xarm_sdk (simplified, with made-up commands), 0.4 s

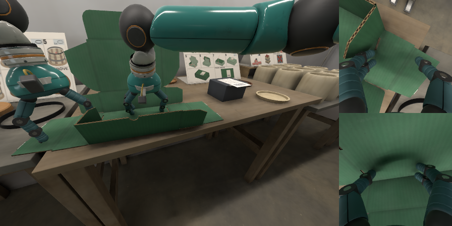R 549 -38 802, 38 0 -93, 12 99 5, 85, tips 0 -52 145, 12 51 147, -12 50 146. L 481 168 814, -11 -11 -99, -40 92 -6, 86, tips 0 52 146, 12 -51 147, -12 -50 147. Base. Head -15 31. Camera 189 -24 994, 83 -22 -52, -26 -97 0
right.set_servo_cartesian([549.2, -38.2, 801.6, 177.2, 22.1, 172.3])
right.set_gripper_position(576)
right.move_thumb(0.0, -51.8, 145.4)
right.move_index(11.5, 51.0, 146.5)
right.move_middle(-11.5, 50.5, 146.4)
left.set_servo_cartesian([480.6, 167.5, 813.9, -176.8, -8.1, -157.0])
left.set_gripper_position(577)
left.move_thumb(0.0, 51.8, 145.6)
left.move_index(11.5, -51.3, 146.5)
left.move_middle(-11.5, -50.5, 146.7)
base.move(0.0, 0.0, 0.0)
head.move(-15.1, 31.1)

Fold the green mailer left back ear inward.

right.set_servo_cartesian([549.8, -38.4, 792.5, 177.1, 21.8, 172.3])
right.set_gripper_position(476)
right.move_thumb(0.0, -45.6, 145.6)
right.move_index(11.5, 48.1, 147.3)
right.move_middle(-11.5, 50.8, 146.4)
left.set_servo_cartesian([495.7, 219.7, 815.4, -171.8, -8.9, -143.3])
left.move_index(11.5, -51.2, 146.7)
left.move_middle(-11.5, -50.4, 146.6)
base.move(0.0, -0.1, 0.0)
head.move(-14.9, 31.0)
